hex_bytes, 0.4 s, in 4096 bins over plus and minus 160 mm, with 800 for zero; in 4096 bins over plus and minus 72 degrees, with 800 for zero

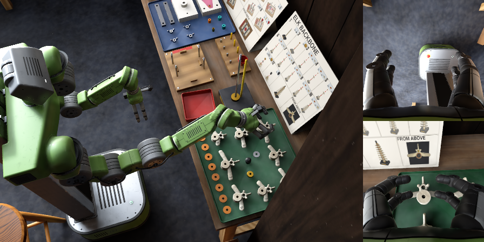R 264 1306 677, 77 60 21, 26 0 -97, 45, tips 18 -31 131, 18 30 130, -18 30 130, -18 -30 131. L -315 1481 877, 0 100 0, 28 0 -96, 126, tips 18 74 147, 18 -74 147, -18 -74 147, -18 74 147. Base. Camera 2196, -6 88 47, 100 7 0

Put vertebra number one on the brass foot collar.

8057E580A800800800A49800800800800800800800800800800800800800800800800800800000800800800800800800800800800800800800800800800
